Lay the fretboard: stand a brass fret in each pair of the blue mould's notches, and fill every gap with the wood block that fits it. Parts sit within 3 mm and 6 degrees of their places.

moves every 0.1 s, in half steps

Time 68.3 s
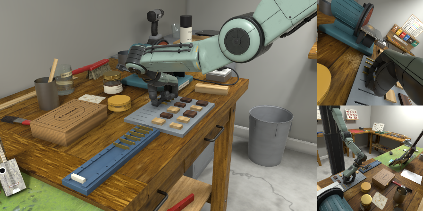C524 R500612505501599516564487576000t522547628i525564630m508552589r487549579e547534419

Rt502510495i502491495
R502504499m500500496r500500496
R502500499i502491495m500500496r500500497
R500492500m500500496r500500497
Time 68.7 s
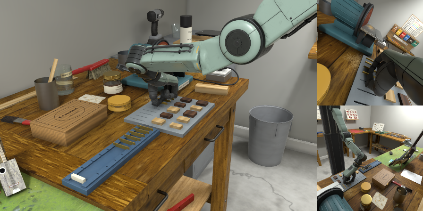C524 R501612505502599516563487576000t523548628i526564630m508552583r487549574e548535418

R500484500t501510495m500500496r500501497
R501478497i501490495m500500496r500501497
R499470491
R494462481m500501497r500501497
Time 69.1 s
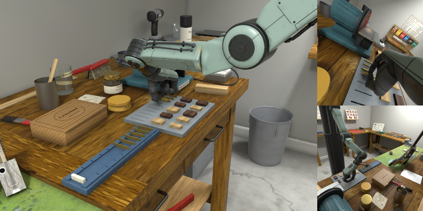C524 R500606504501599516563487576000t523548628i526563631m508552578r487550570e550537417

R479472452
R470490423
R463498408m500501499r500501499
R460500403
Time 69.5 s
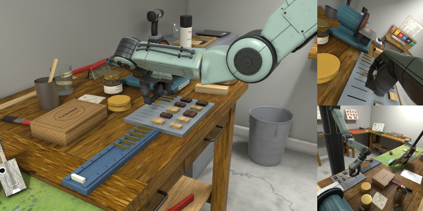C524 R493603487501599516563487576000t523548628i526563631m508554576r487551568e550542408

R462500402
R463502404
R461500405
R462500402
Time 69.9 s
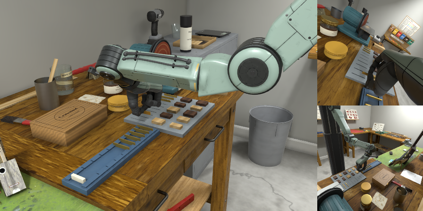C524 R485603465501599516563487576000t523548628i526563631m508554576r487551568e548544398

R462502402
R462502402
R461500405
R461500405
